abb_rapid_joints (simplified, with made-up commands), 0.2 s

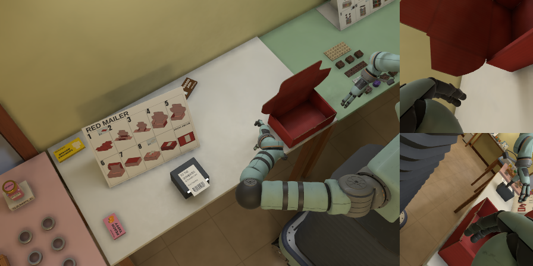R joints 15 71 -23 118 117 -74 -33, 342 -261 913, 1 0 -100, 9 100 0, 73, tips 12 -4 104, 18 82 105, 3 82 105. L joints 73 66 -96 119 18 -44 75, 483 163 915, 40 10 -91, -63 75 -20, 81, tips 13 11 103, 18 -89 104, 3 -89 105. Torso joints 298. Base. Camera 6 855 2404, 38 -31 -87, -66 -76 -1
T_ROB_R: MoveAbsJ [14.5,70.5,-23.5,118.3,116.8,-74.4,-33.2], v10, fine, tool0;
T_ROB_R: g_MoveTo 73.5;
T_ROB_R: Set_thumb [12.2,-3.8,104.0];
T_ROB_R: Set_index [17.7,82.1,105.2];
T_ROB_R: Set_middle [3.4,82.5,105.2];
T_ROB_L: MoveAbsJ [72.6,66.0,-96.4,118.9,18.1,-44.3,75.0], v10, fine, tool0;
T_ROB_L: g_MoveTo 80.6;
T_ROB_L: Set_thumb [12.6,10.8,103.1];
T_ROB_L: Set_index [17.6,-89.0,103.9];
T_ROB_L: Set_middle [3.2,-89.4,105.3];
Set_torso [297.6];
Set_base [0.0,0.0,0.0];

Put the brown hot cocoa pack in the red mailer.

T_ROB_R: MoveAbsJ [14.6,70.5,-23.6,118.2,116.8,-74.4,-33.2], v10, fine, tool0;
T_ROB_R: g_MoveTo 73.7;
T_ROB_R: Set_thumb [12.2,-3.7,104.0];
T_ROB_R: Set_index [17.7,82.7,104.9];
T_ROB_R: Set_middle [3.3,82.7,105.3];
T_ROB_L: MoveAbsJ [68.7,67.8,-92.9,120.4,18.9,-50.7,82.0], v100, fine, tool0;
T_ROB_L: Set_thumb [12.6,10.0,103.3];
T_ROB_L: Set_index [17.5,-89.5,105.0];
T_ROB_L: Set_middle [3.2,-88.8,105.3];
Set_base [0.0,0.1,0.0];
